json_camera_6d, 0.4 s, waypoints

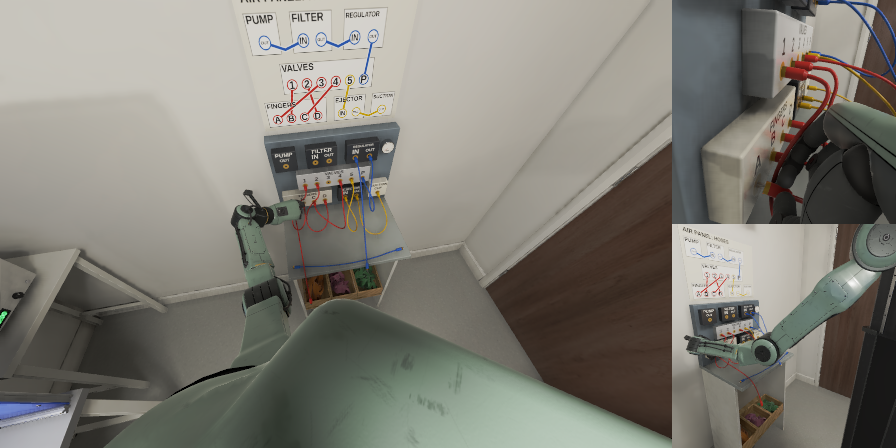R -179 -58 1006, 8 6 100, 97 -25 -6, 0, tips 20 42 129, 26 66 133, 8 54 75, -14 52 67. Base. Head -65 52. Camera 1625, 0 -62 -79
{"arm": {"position": [-0.179, -0.058, 1.006], "rotation": [-0.249, -0.966, 0.076, 0.965, -0.253, -0.064], "gripper": 0.000, "thumb": [0.020, 0.042, 0.129], "index": [0.026, 0.066, 0.133], "middle": [0.008, 0.054, 0.075], "ring": [-0.014, 0.052, 0.067]}, "base": [0.000, 0.000, 0.000], "head": [-1.142, 0.907]}

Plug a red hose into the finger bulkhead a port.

{"arm": {"position": [-0.183, -0.063, 1.002], "rotation": [-0.250, -0.966, 0.073, 0.965, -0.254, -0.062], "gripper": 0.000, "thumb": [0.024, 0.060, 0.120], "index": [0.028, 0.048, 0.120], "middle": [0.008, 0.053, 0.076], "ring": [-0.014, 0.052, 0.068]}, "base": [0.000, 0.000, 0.000], "head": [-1.141, 0.907]}
